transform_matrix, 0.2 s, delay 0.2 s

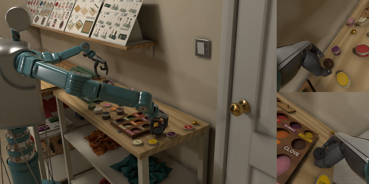R 515 -628 27, 3 19 -98, 100 -1 3, 30, tips 16 15 124, 15 77 125, 6 43 71. L 664 240 85, -6 -14 -99, -90 43 0, 35, tips 14 -13 124, 15 -81 126, 6 -44 74. Base. Camera -211 -1596 656, 51 79 -34, 83 -55 -4
right matrix: 0.005 1.000 0.029 0.515 0.982 -0.010 0.190 -0.628 0.190 0.027 -0.981 0.027; gripper: 0.030; thumb: 0.016 0.015 0.124; index: 0.015 0.077 0.125; middle: 0.006 0.043 0.071
left matrix: -0.428 -0.901 -0.065 0.664 -0.891 0.433 -0.136 0.240 0.151 -0.001 -0.989 0.085; gripper: 0.035; thumb: 0.014 -0.013 0.124; index: 0.015 -0.081 0.126; middle: 0.006 -0.044 0.074
base: 0.000 0.000 0.000

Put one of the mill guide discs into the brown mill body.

right matrix: 0.006 0.989 0.147 0.513 0.980 -0.035 0.194 -0.633 0.197 0.143 -0.970 0.089; gripper: 0.015; thumb: 0.015 0.022 0.123; index: 0.016 0.070 0.125; middle: 0.006 0.043 0.067
left matrix: -0.428 -0.901 -0.064 0.664 -0.891 0.433 -0.136 0.240 0.150 -0.001 -0.989 0.085; thumb: 0.015 -0.013 0.124; middle: 0.006 -0.044 0.073
